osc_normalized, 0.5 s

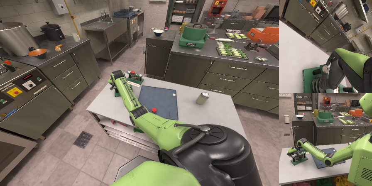R 704 -128 75, 12 -25 -96, 90 44 0, 18, tips 17 24 106, 17 70 108, 6 43 74, -10 40 66. Head -28 49. Camera 119 -37 633, 58 -31 -75, -48 -88 0

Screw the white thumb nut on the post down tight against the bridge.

[0.006, -0.002, 0.004, -0.253, -0.163, 0.305, 0.81, -0.004, 0.032, -0.004, 0.005, -0.040, 0.001, 0.000, 0.000, 0.000, 0.000, 0.000, 0.000, 0.000, 0.000]
